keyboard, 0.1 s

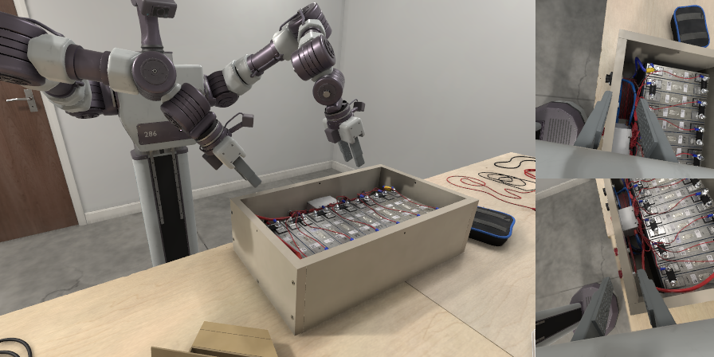R -37 263 638, 54 79 29, 47 0 -88, 40. L 239 264 765, 41 90 16, 38 -1 -92, 40. Camera 443, 0 38 93, 100 1 0

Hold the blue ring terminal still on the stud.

R> d2 f8 w1 L> d2 f7 w5 q1
